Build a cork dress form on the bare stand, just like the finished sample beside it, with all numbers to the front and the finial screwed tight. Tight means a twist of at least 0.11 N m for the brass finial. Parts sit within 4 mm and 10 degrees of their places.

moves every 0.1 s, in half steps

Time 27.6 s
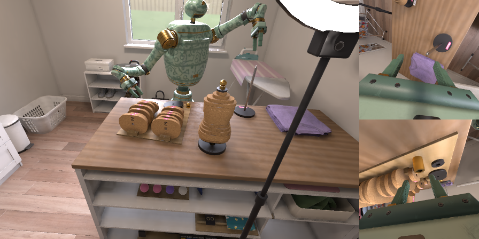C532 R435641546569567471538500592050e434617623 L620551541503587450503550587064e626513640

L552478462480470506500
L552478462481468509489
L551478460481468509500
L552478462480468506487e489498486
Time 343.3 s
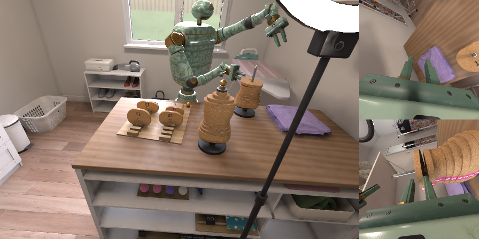C532 R612601555542501409500600501022e527621575 L645541525523570432459570559029e630522632

R449462492514500498500
R430474455527498495503e455512479
R420490435534498493500e440514473
R421500428536496494500
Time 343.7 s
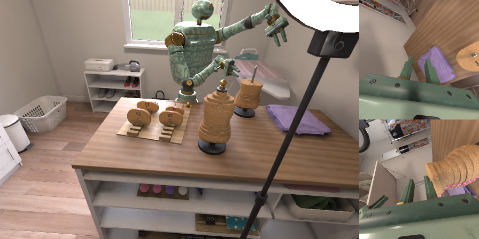C532 R599595548543516411502598518025e518623572 L645541525523570432459570559029e630522632

R421504428536496494500
R419506428536496494500
R415508430535498496500e438508487
R414508434533498495503
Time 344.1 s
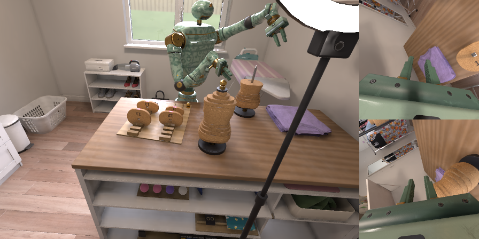C532 R584597534546534418504591541025e504626569 L645541525523570432459570559029e630522632

R412508438533498495500
R410508441533498495500
R409510443532498497500
R406510446530500496500e453494487
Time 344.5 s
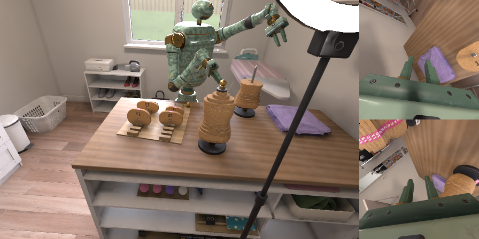C532 R563599519550554432506576565028e493627568 L645541525523570432459570559029e630522632

R405510448530500496500
R403512451529500498500
R402514455528500497500
R400516459526500496500e431480488
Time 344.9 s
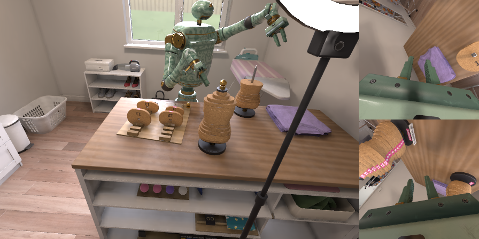C532 R542602508551566445508560579028e480624564 L645541525523570432459570559029e630522632

R398514464525500498500e431478493
R395514465524502500500e430476494
R395516470522502499500e432476500
R395518474522502499500e437476504
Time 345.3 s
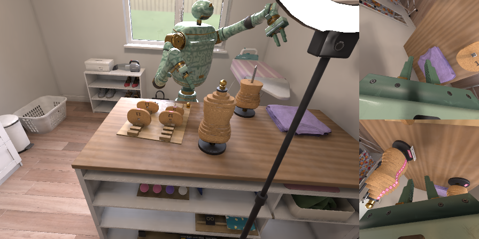C532 R520605500552574457509545589028e466619563 L645541525523570432459570559029e630522632

R394518476521502498500e442476506
R392518477520502500500e446476508
R392520481517504501500e450476508
R392520486517504501500e454476510
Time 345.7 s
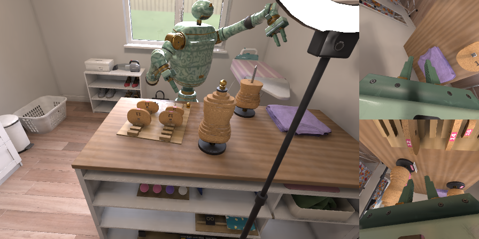C532 R497609495552579468511532594028e454614565 L645541525523570432459570559029e630522632

R391520488515504500500e458476509
R390520489514504502500e462474507
R390522489514504502500e463472503
R390522489514504502500e466470498
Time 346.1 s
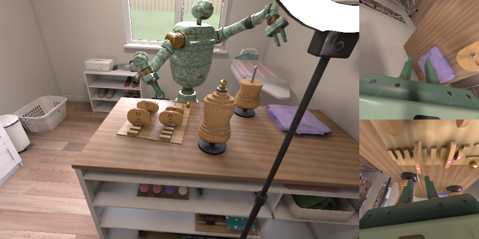C532 R474614493552582475513521597028e446609566 L645541525523570432459570559029e630522632

R390522489514504502500
R390522489514504502500e460454495
R392522490514504504500
R390522491514504504500
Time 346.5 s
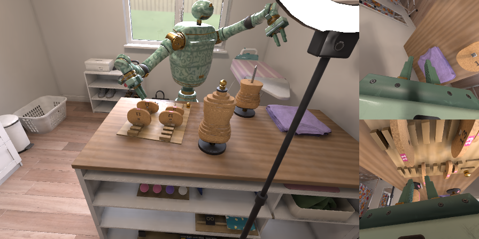C532 R450618490551584483515510598028e438600564 L645541525523570432459570559029e630522632

R395526489514504502500e479442473
R405530487514506504500e487440466
R432538489509504504500
R464542492507502503500
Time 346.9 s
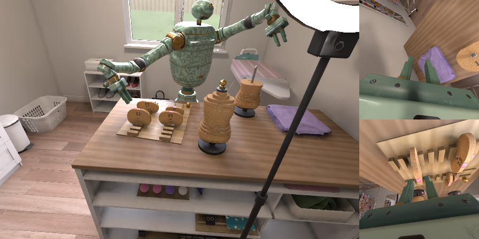C532 R431625488551586490518501598028e436588557 L645541525523570432459570559029e630522632

R485530495
hold
R499502502
hold
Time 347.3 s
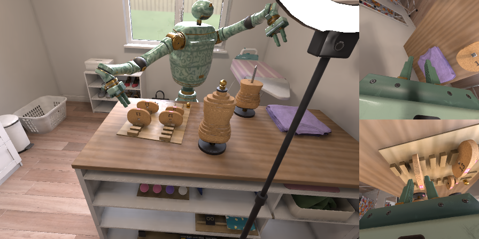C532 R429628487550586491518500598028e437587555 L645541525523570432459570559029e630522632

hold
R501506498498502495500
R502514496497502488500
R508524497497500483500
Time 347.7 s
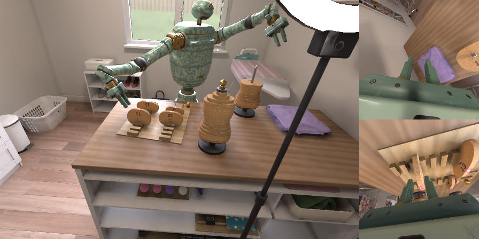C532 R430630487553584490519500598028e438587555 L645541525523570432459570559029e630522632

R512530497496500485497
R518534495498500490500
R521532497
R514518498
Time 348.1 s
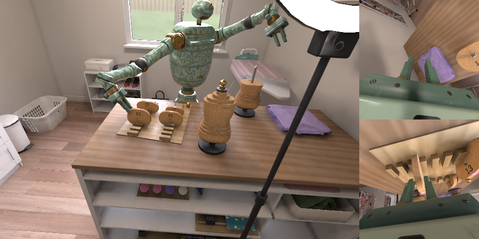C532 R434637486560579489518500598025e440588553 L645541525523570432459570559029e630522632

R504506500
R500498500
hold
hold
R500500500500500500483
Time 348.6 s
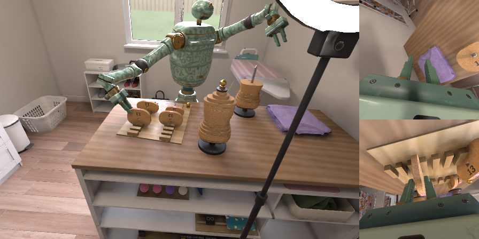C532 R434638486559580489518500598025e441589553 L645541525523570432459570559029e630522632

hold
hold
R499498502
R499494502
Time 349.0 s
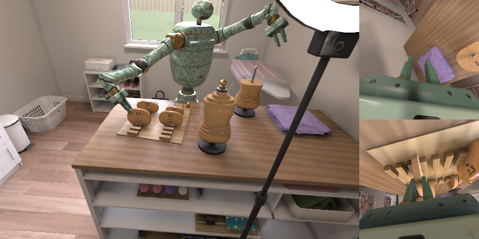C532 R434638486559580489518500598015e441589553 L645541525523570432459570559029e630522632

R499474502
R504450500497500501500
R520426496493500501500
R536412494488498501500
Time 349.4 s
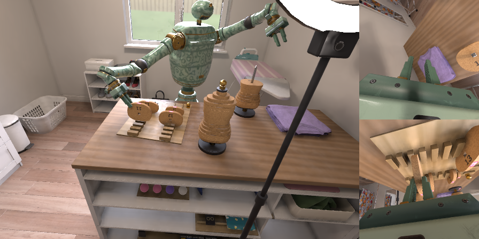C532 R437626485558580486519504598015e439590556 L645541525523570432459570559029e630522632

R552408493482498501500
R564410494480498500500
R579418501478496499500
R588428505476496500500
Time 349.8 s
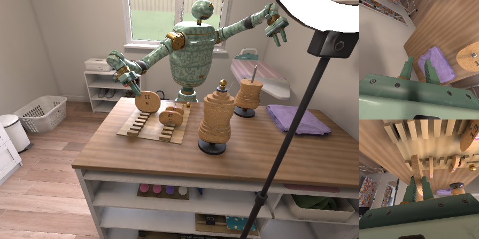C532 R451608484557578475517519597015e437594561 L645541525523570432459570559029e630522632

R596442511476496500500e518540515
R601452515476496500500e524542509
R604460517476496500500e527540508
R605466520476496500500e530538507
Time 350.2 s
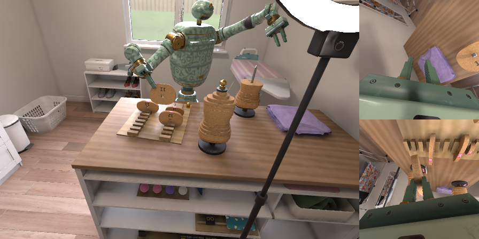C532 R472599487556574462515536592015e441603564 L645541525523570432459570559029e630522632

R606468522476496500500e534536502
R606468522476494500500e537532497
R609468521476494500500e539528491
R607468520478496501500e541524488
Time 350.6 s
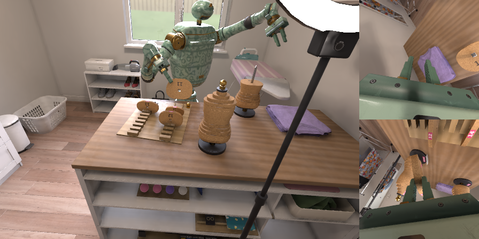C532 R495592492556567452512552585015e448609564 L645541525523570432459570559029e630522632

R606466522476496500500e542520484
R606466522476496500500e541516482
R606466522476496500500e546512477
R606466522476496500500e550508472
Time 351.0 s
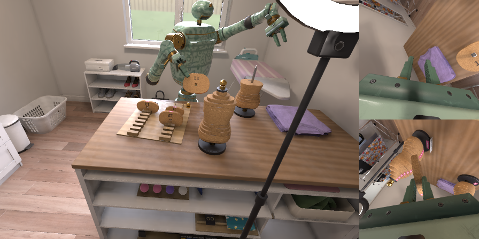C532 R517586496557558442509566575015e457612559 L645541525523570432459570559029e630522632

R606466522476496500500e554506470
R606466522476496500500e559502468
R605466521475496502500e565500468
R605466521475496502500e575500471
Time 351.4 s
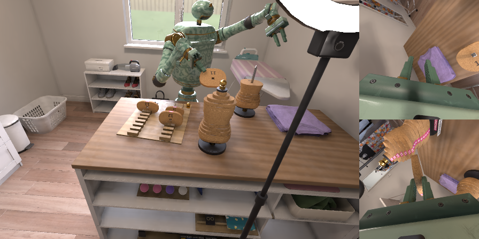C532 R540579501557548434506578562015e469612553 L645541525523570432459570559029e630522632

R606466522476496500500e583500472
R607466525476494500500e588498476
R605466526475496502500e589496484
R604468528475496502500e588494490
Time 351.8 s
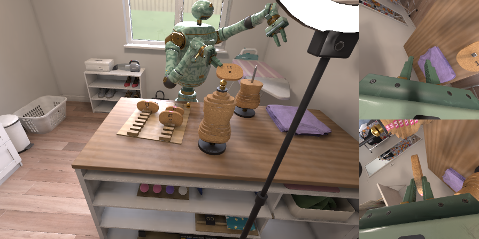C532 R562572506558537428504588548015e488612548 L645541525523570432459570559029e630522632

R603472534475498502500e585494497
R600476541475498502500
R598478551475500502500
R594482559475500502500
